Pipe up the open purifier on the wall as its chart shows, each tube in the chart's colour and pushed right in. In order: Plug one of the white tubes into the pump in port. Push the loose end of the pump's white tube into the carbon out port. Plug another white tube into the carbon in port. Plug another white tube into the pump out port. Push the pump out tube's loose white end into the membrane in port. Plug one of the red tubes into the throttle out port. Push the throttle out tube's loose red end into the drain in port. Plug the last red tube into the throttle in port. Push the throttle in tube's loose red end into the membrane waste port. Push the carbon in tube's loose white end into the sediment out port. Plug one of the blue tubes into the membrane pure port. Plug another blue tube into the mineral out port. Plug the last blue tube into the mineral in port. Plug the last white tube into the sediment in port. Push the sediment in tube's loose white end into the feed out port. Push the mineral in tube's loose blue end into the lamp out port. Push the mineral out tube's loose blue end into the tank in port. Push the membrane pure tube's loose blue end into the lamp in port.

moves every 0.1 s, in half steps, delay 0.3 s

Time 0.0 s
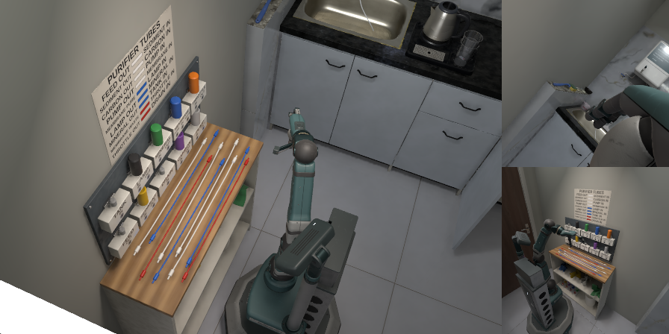C553 R557824536497588548503452588096t515488623i521606624m504606625e562873448

hold
R500496500
R500490500e500490500
R500480500e500478497
R500468500e499466496
R500458500e500460500
R500450500e500454510
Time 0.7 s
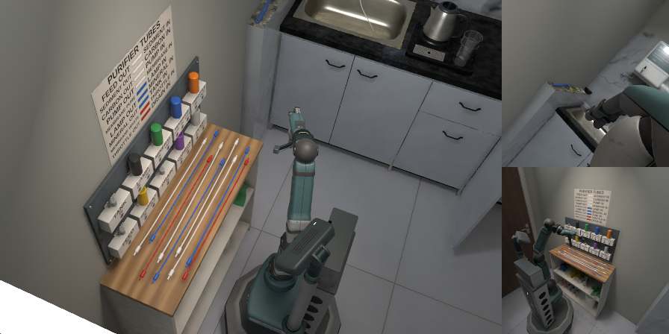C553 R557823536497588548503452588096t515488623i521606624m504606625e562872449

R500446500e499454518
R500454503e500456510
R500458500e500458500
R500458500e499458498
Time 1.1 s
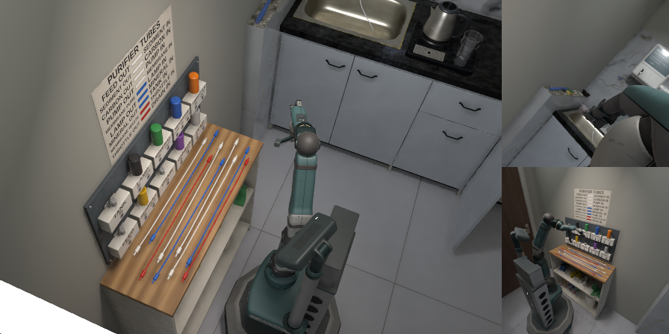C553 R557813536497588548503452588096t515488623i521606624m504606625e562864450

R500458500e500458500
R500460500e500460497
R500458500e500460500
R500460500e500458497
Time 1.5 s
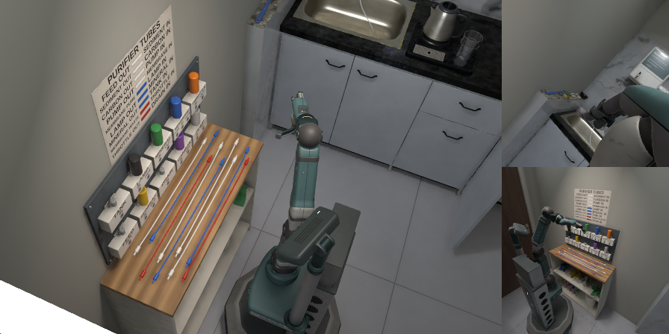C553 R557803536497588548503452588096t515488623i521606624m504606625e562855451

R501460502e499458498
R500456500e501458502
R500456500e500458503
R500462500e501460494
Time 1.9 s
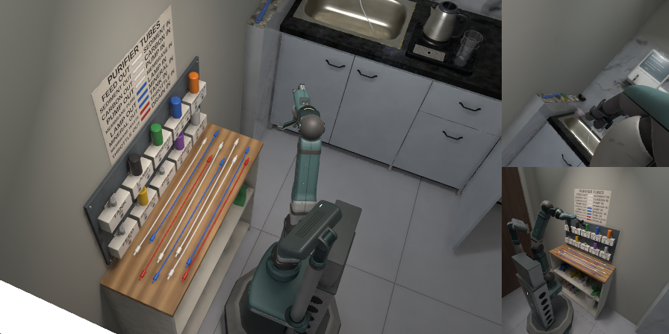C553 R557795536497588548503452588096t515488623i521606624m504606625e562846451

R500462500e499460493
R500460500e500458497
R500458500e500458500
R500458500e500458500
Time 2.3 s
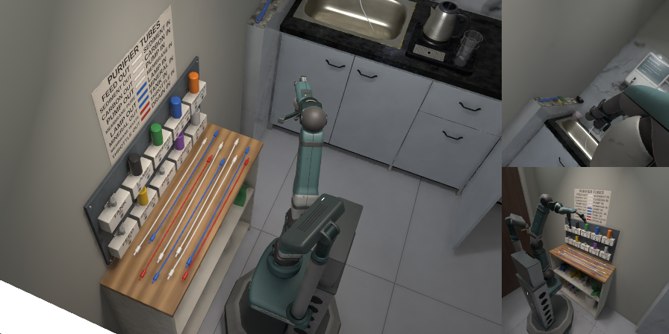C553 R557786536497588548503452588096t515488623i521606624m504606625e562837451

R500458500e500458500
R500462500e499460496
R500468500e500462487
R500476500e501468482
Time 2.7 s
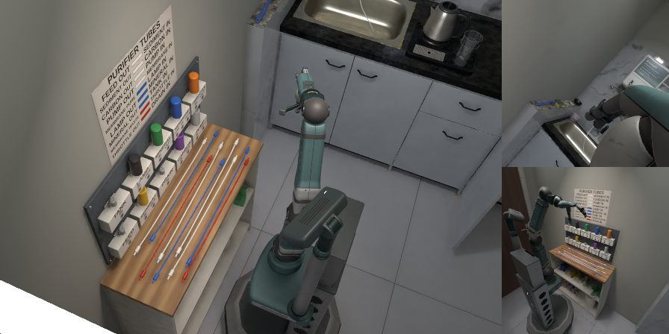C553 R557777536497588548503452588096t515488623i521606624m504606625e562828451

R500488500e500482490
hold
hold
hold
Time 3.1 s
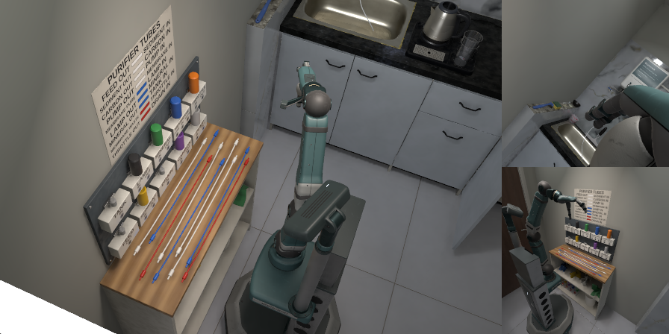C553 R557770536497588548503452588096t515488623i521606624m504606625e562820448

hold
R500496500
R500488500e500488500
R500478500e500476497
R500468500e500466497
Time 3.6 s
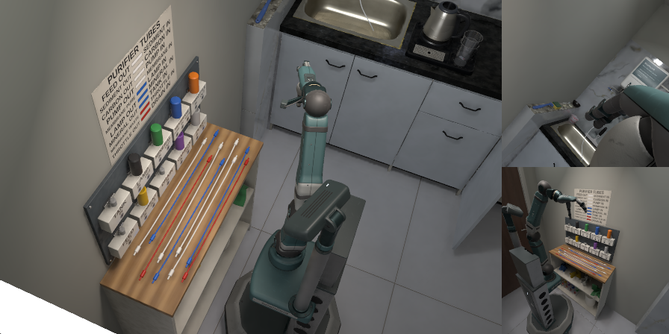C553 R557770536497588548503452588096t515488623i521606624m504606625e562819448

R500460500e500460503
R500450503e500456513
R501446502e500454520
R500452500e500456513
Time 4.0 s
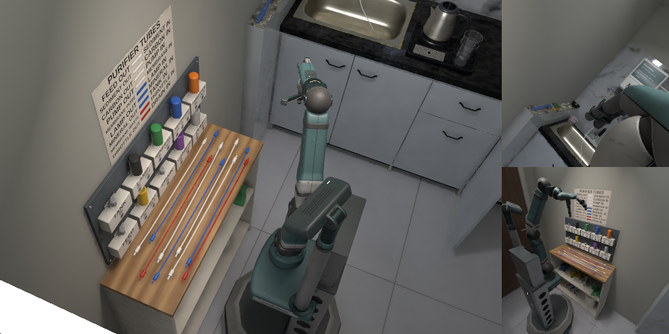C553 R557766536497588548503452588096t515488623i521606624m504606625e562815448

R500460500e500460497
R500462500e501460494
R500458500e500458500
R500456500e500458503
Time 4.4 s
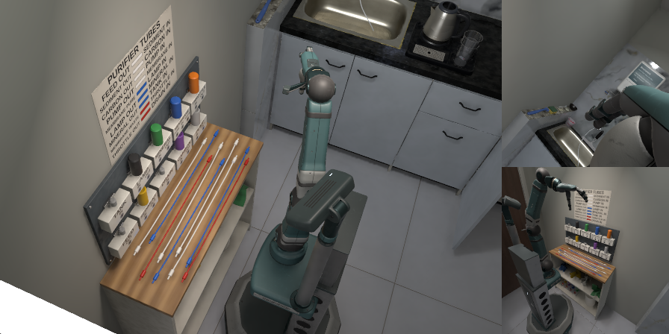C553 R557755536497588548503452588096t515488623i521606624m504606625e562806451

R500460500e500458497
R500458500e500458500
R500460500e500458497
R500458503e500458500
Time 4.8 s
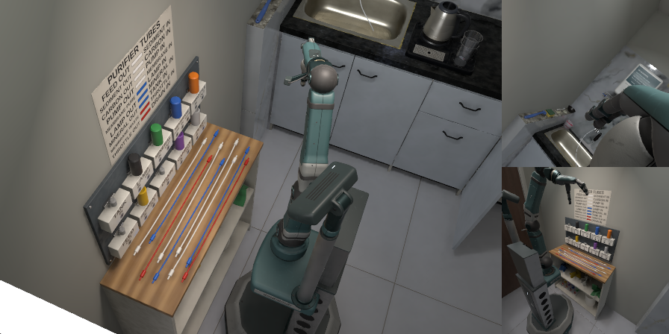C553 R557746536497588548503452588096t515488623i521606624m504606625e562797451

R500458500e500458500
R500458500e500458500
R500460500e500458497
R500458500e500458500
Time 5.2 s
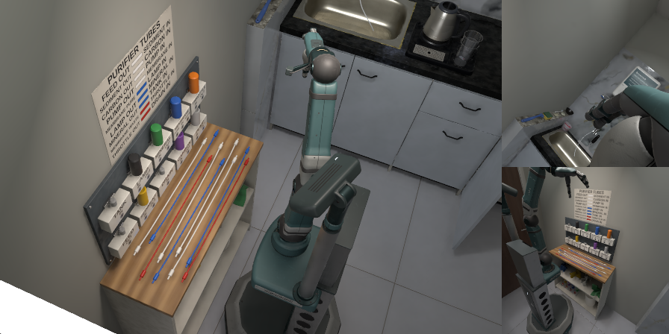C553 R557738536497588548503452588096t515488623i521606624m504606625e562788451

R500458500e500458500
R500458500e500458500
R500458500e500458500
R500460500e499460496
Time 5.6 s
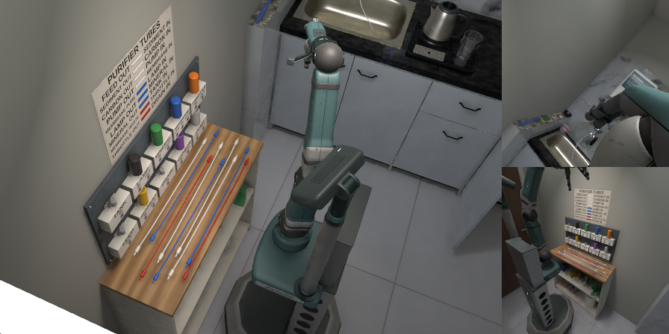C553 R557729536497588548503452588096t515488623i521606624m504606625e562779451

R500468500e500462484
R500478500e500468480
R500488500e500484490
hold
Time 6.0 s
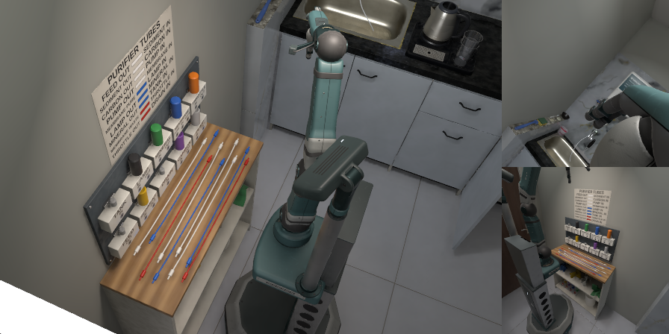C553 R557720536497588548503452588096t515488623i521606624m504606625e562770451

hold
hold
hold
B495500500
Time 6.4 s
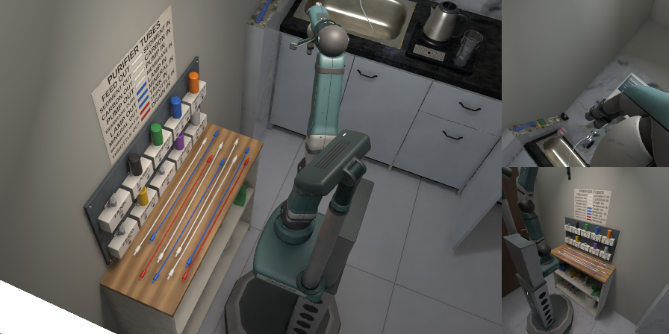C553 R557717536497588548503452588096t515488623i521606624m504606625e562766448

B484500500
B469500500
B456500500
B447500500
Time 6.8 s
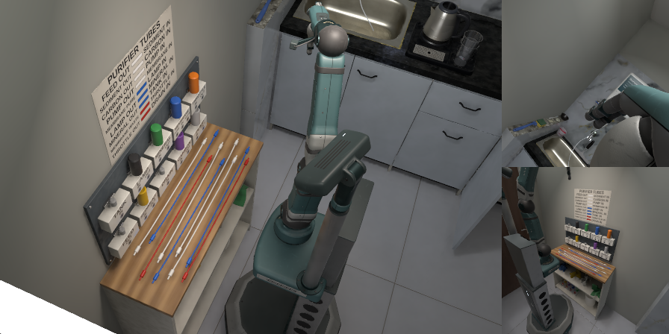C553 R557717536497588548503452588096t515488623i521606624m504606625e563766448

B443500500
B445500500
B452500500
B463500500
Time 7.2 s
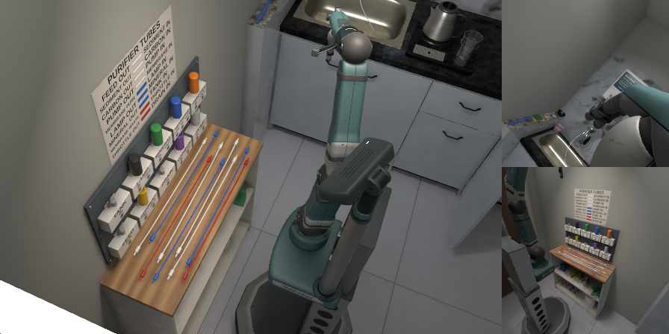C553 R574717529497588548503452588096t515488623i521606624m504606625e578766442

B478500500
hold
hold
hold
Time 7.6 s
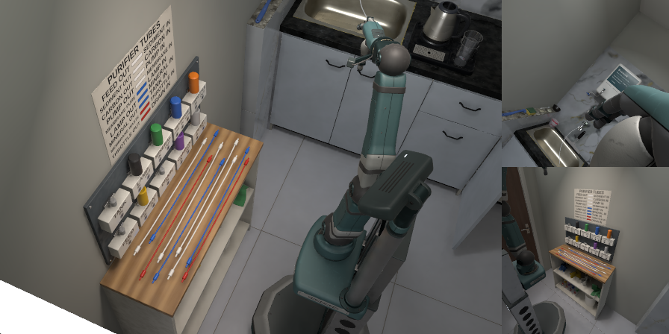C553 R594716521497588548503452588096t515488623i521606624m504606625e598766433

hold
hold
hold
hold
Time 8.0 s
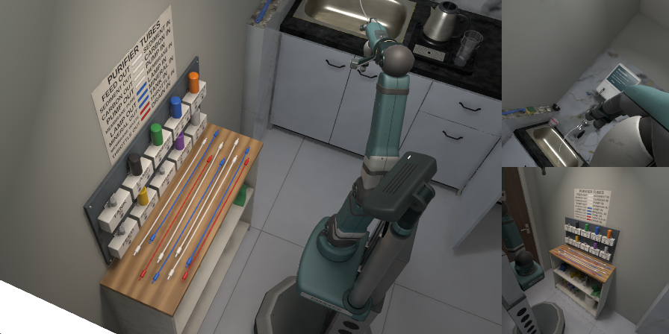C553 R594717521497588548503452588096t515488623i521606624m504606625e599766433

hold
hold
Ri499500500m500496500
Ri497500500m500476497
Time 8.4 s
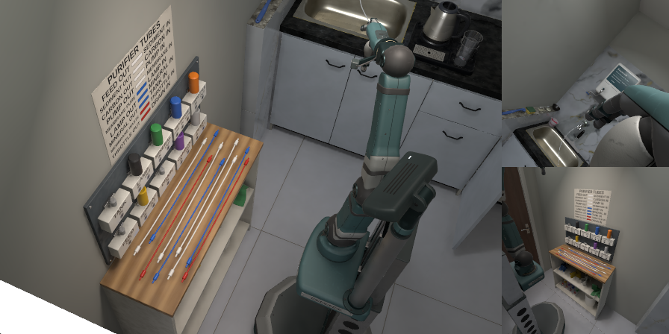C553 R594717520497588548503452588096t515488623i521606624m504606625e599766433

Ri496500500m501449480
Ri495500500m502444456
Rm502464456
Rm501486471
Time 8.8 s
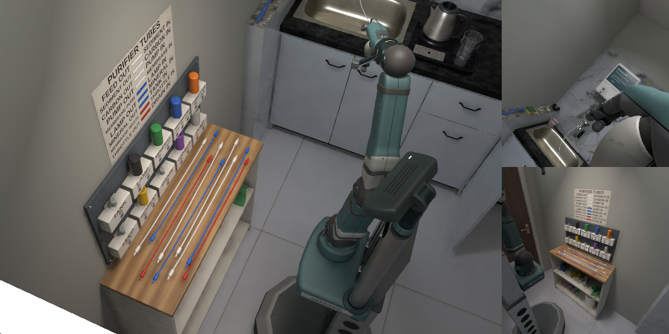C553 R595717520497588548503452588096t515488623i519606624m504592624e599766433

hold
Rm500498494
hold
Rm500500497
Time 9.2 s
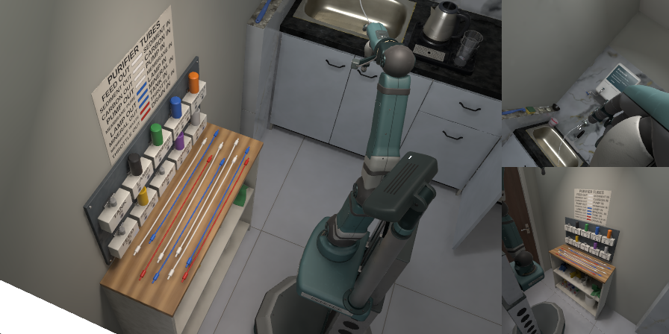C553 R595717520497588548503452588072t515488623i515605624m506545579e599766433

hold
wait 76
R470522539498490504500t500502501i500496501
R438544577496482508500t500512502i500483499
R423554593495480509500t500512501i500483498
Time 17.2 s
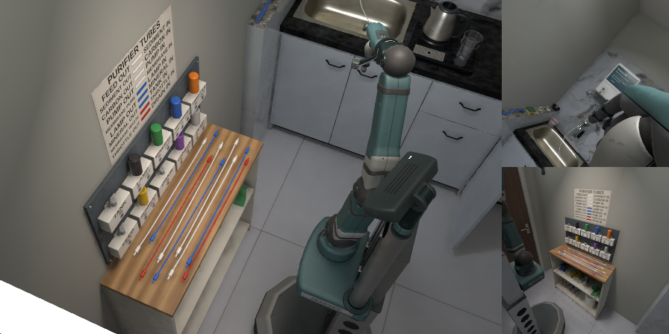C553 R595717520497588548503452588072t515488623i515605624m506544574e599766433

R419554591495482509500t500513501i500486493
R416556584495484509500i501487484
R411560578493484508500i501489486
R406562571493484508500t500501497i501490490
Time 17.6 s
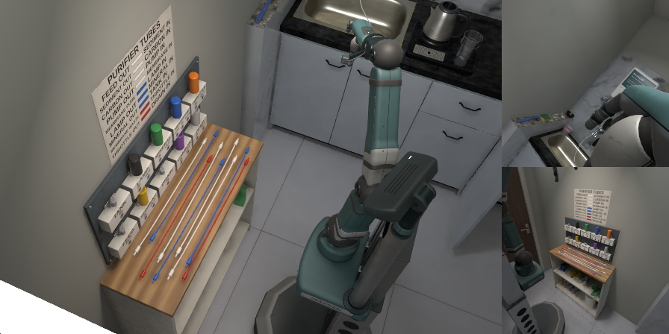C553 R584724533489589545496455589057t515495624i515590624m506544574e601765435

R403564564495484509500t500504494i501491497
R398568555495484509500t500509487i501487499
R397572543493484508500t500511483i501488500
R397578525493484508500t501510486i501495500
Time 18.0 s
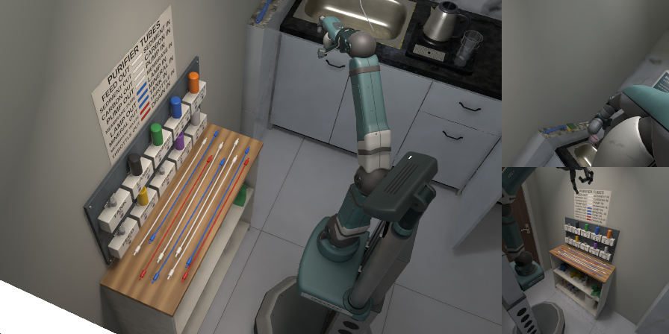C553 R566736549479590538488459590041t515504625i516576608m506544574e601764443

R401584507493486508500t501509492i501495500
R410590482493486508500t501510498
R414594466492486506500t501512500i500497500
R422594452491486507500t501511500
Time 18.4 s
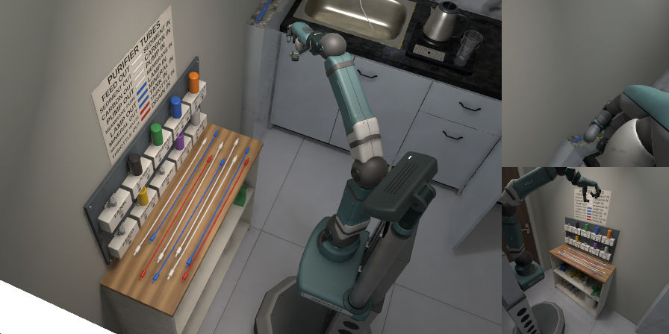C553 R544752559470590531480463591023t516516609i518563608m506544574e600764449

R426594444489486506500t500502499i500497499
R431594438491484505500t501506496i502490495m500500498
R434594435491484505500t500501500i500501500m501500500
R437594433491484505500t500502501i499503501m500500501
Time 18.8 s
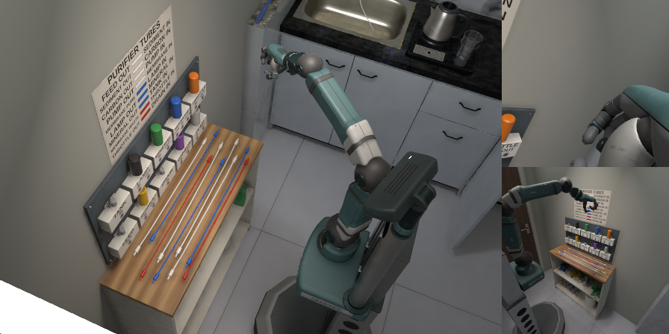C553 R527772552463590522473467590009t517528607i518561608m506544574e602764446

R439592429491484505500t500501501i499503502m500500501
R442592426490484503500t500502501i499502501
R443592425490484503500
R443592425490484503500t500501500
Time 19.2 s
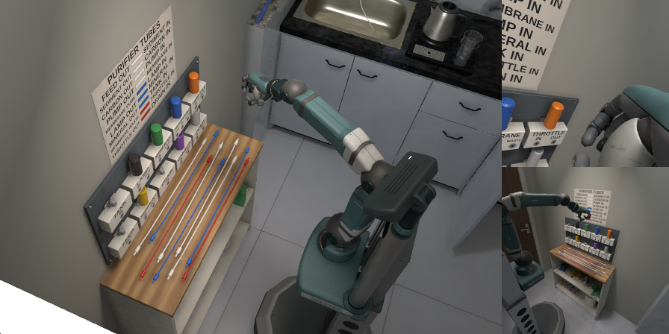C553 R513792539459590512464471589005t517532606i519559607m507543574e606764442

R444592422491484502500
R445590421491484502500
R447590420490484500500
R447590420490484500500
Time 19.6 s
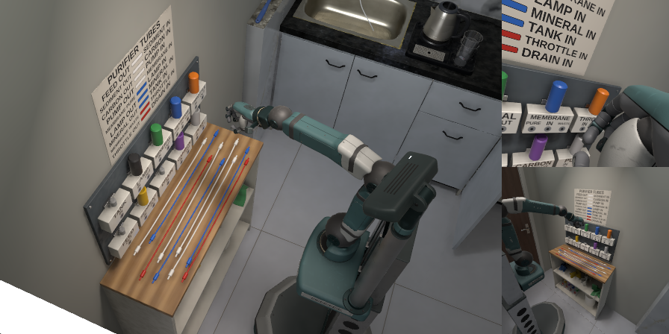C553 R501812523456590501454476586004t517533607i518560608m506544574e608765443

R447592420490484500500
R445592421490484500500
R445590421490484500500
R445590421490484500500
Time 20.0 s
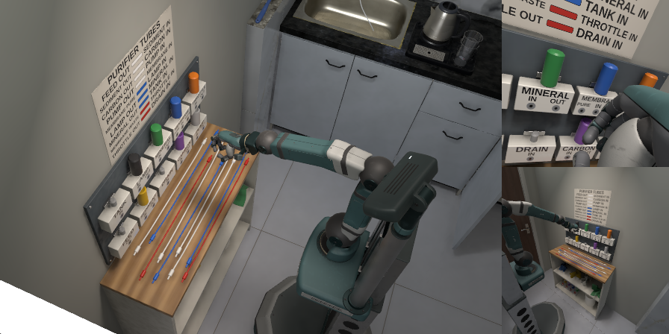C553 R491832506456589490444482581004t517534606i518561608m506544574e604764447

R447592420490486500500
R447592420492486499500
R447590420492486499500
R445590421492486499500
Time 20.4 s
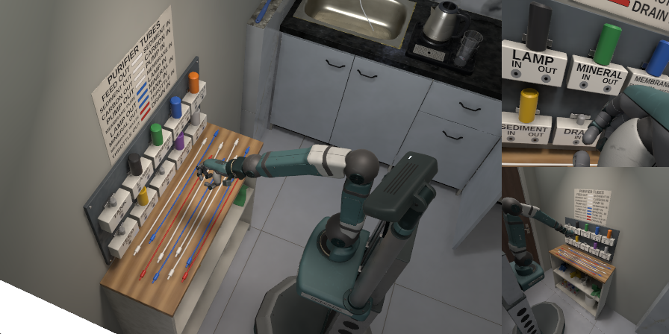C553 R480851489459589479436487575004t517534606i518561608m506544574e592764453

R445590421492488499500
R447592420490488497500
R447592420490488497500
R445592421492490499500
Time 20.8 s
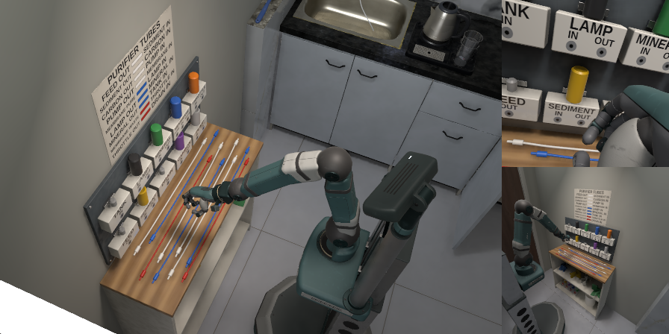C553 R469871472462588470428493569004t517534606i518561608m506544574e574768456

R450586427493490498500
R469554453496494498500
R488518481
hold
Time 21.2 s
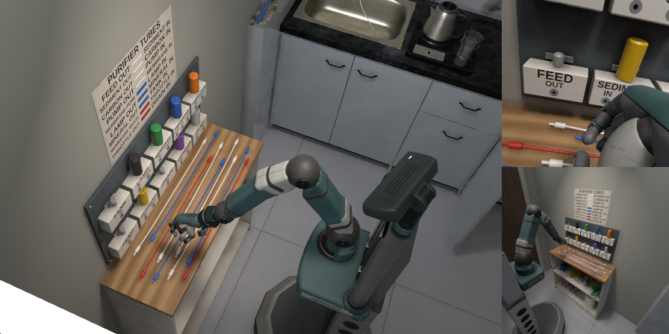C553 R458891455467586462422498563004t517534606i518561608m506544574e553777454

hold
hold
hold
R504532502
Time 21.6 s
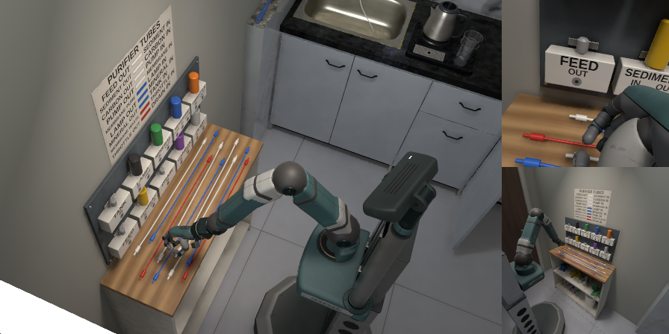C553 R455898449469586459421500561004t517534606i518561608m506544574e546782453

R507564499
R509580498
R509572498
R507544499
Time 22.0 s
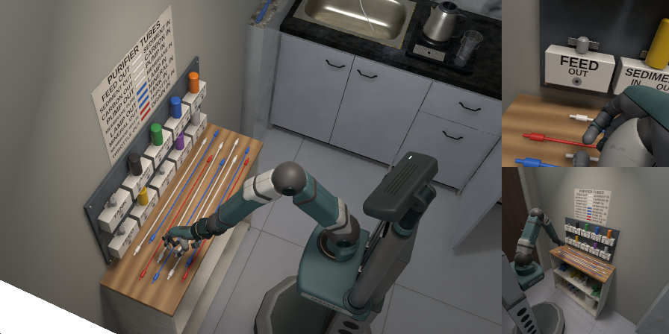C553 R455900449469586459421500561004t517534606i518561608m506544574e545783453

R503516500
hold
hold
R495528491500498500500
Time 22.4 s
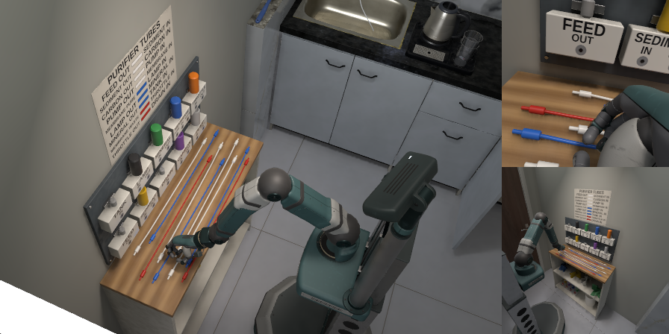C553 R457914449469586459421500561004t517534606i518561608m506544574e536792453

R491554482500496500500
R490558485500496500500
R497544492
R502526499
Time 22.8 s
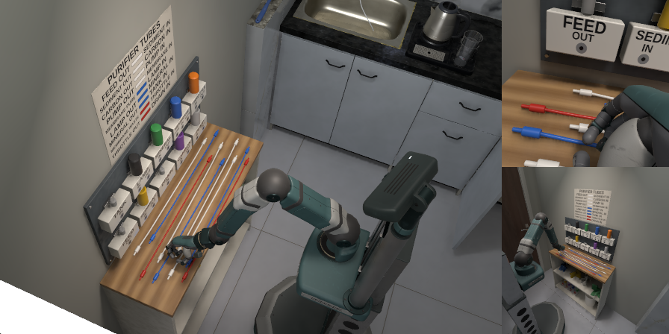C553 R456916448469586459420500560004t517534606i518561608m506544574e535793453

R501514502
R500508503
hold
R500502500t500504500i501495500
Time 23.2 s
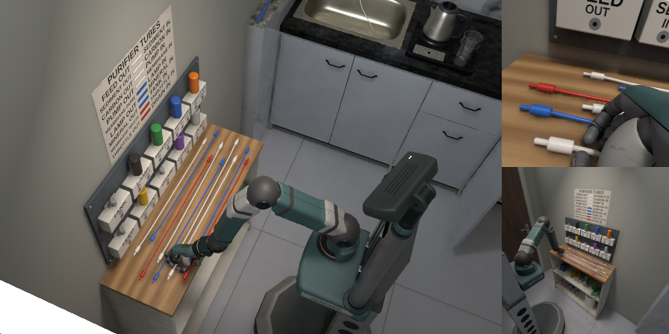C553 R455926446470586458419500559004t517534606i518561608m506544574e529801452

hold
hold
Ri500495500
Rt499502500i500495500
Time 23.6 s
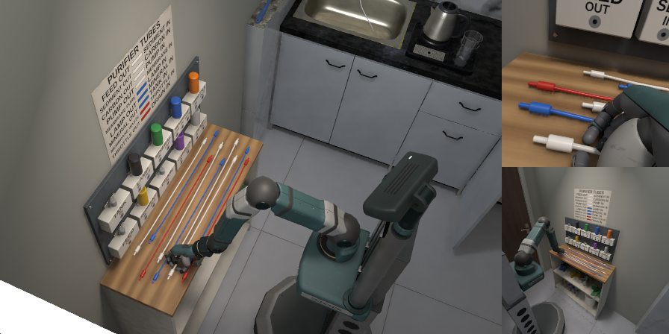C553 R455927446469586459419500559003t518534606i518560608m506543574e528802452

hold
Rt500503500i501495499
Rt499500499i500498499
Rt500505497i501494497m500500499
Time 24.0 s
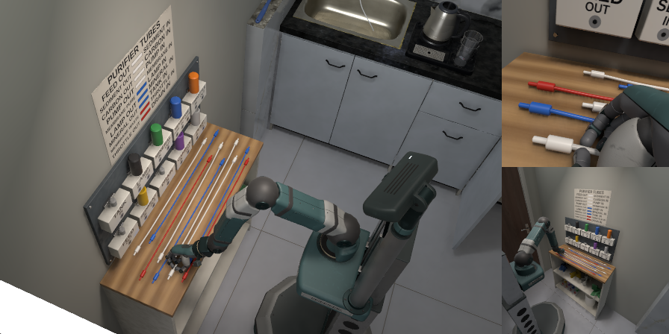C553 R455927446469586459419500559000t518537607i519555608m506543574e528802452

Rt501510494i502490493m500500497
R500500500t501514492i503487491
R502484499i503488492m500500497
R500466497t501511494i502489494m500500497
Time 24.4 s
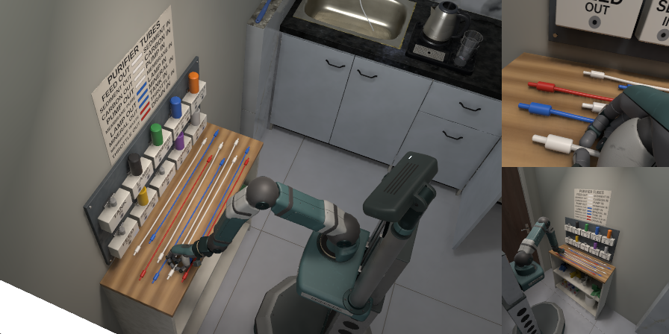C553 R455927446469586459419500559000t518536607i519554608m506543574e528802452

R500458497t500507496i501493496m500500497
R498460497t500506497i501494497m500500497
R499474498m500500497
Rm500500497
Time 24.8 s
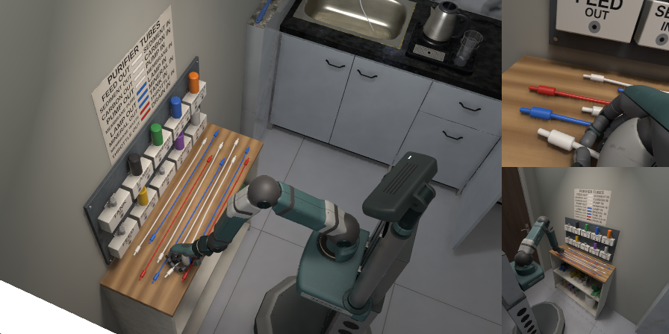C553 R455924446470586458419500559000t518537606i519553608m506543570e530799452

Rm500500497
Rm500500497
Rm500501498
R500494500t500507496
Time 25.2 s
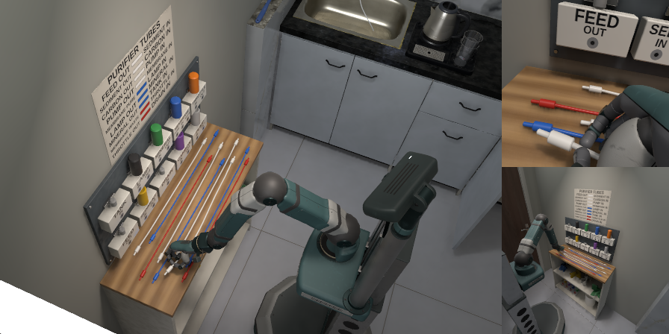C553 R455918445470586458419500559000t518537606i519553608m506544566e533795452

R499450498499500506500t500508496i501492496m500501499
R499398498497502510500
R500370497497502512500
R500368497497502512500t500509495i502492495
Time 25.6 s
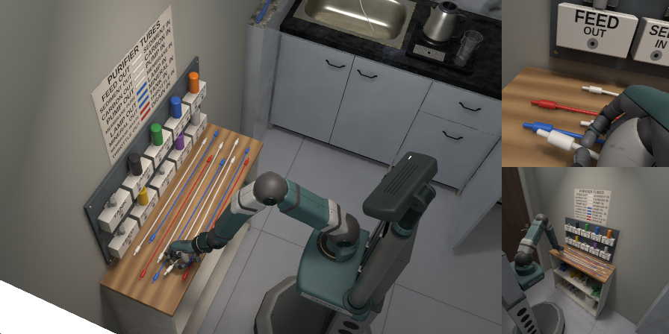C553 R455917445469586458419500559000t518537606i519553608m506544563e534795452

R499370496497502512500t500511494i502490494
R499368496496502511500t500510495i502491495
R500368497496502511500t500512493i501489493
R500368497497502512500t501513492i502488492
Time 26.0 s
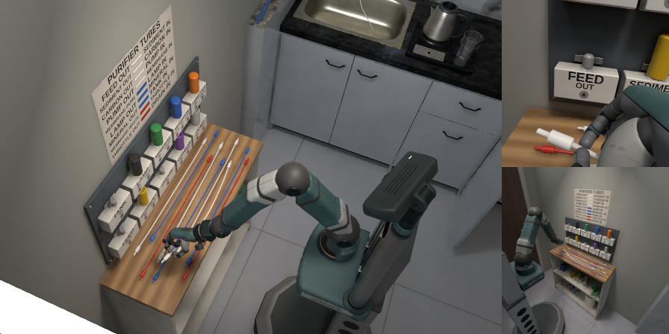C553 R455889445461581457421494560000t519537607i520553608m506545563e549781451

R499368496497502512500t501515491i503486491
R498368497496502511500t501517490i503485490
R501370502496502511500t502518488i504484488
R505370506496504511500
